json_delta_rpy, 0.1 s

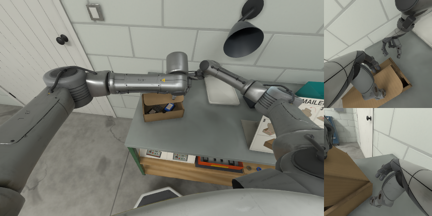R 705 -276 858, -23 43 -87, 88 48 0, 59, tips 12 13 134, 26 89 135, 7 89 135, -11 43 71. L 589 -184 969, -12 1 -99, -99 9 12, 59, tips 13 -14 133, 26 -89 135, 7 -88 135, -11 -43 71. Base. Head -13 51. Camera 131 -20 1442, 61 -14 -78, -23 -97 0

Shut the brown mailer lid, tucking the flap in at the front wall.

{"right": {"position": {"x": -0.3, "y": 1.4, "z": 0.5}, "grip": 0.58}, "left": {"grip": 0.55}}
